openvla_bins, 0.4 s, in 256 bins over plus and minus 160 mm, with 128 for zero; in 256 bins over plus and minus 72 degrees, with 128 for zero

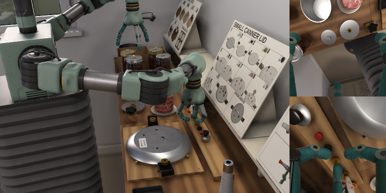R 196 95 1229, 8 90 43, -62 -30 73, 27, tips 0 -22 132, 19 10 132, -19 11 133. L -45 -246 1406, 5 90 43, 29 40 -87, 142, tips 0 82 147, 71 -41 147, -71 -41 147. Base. Camera 673, -5 -90 -43

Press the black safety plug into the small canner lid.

136 130 128 128 129 129 50 128 128 128 128 128 128 128 128 128 128 128 128 128 128 128 255 128 128 128 128 128 128 128 128 128 128 128 128
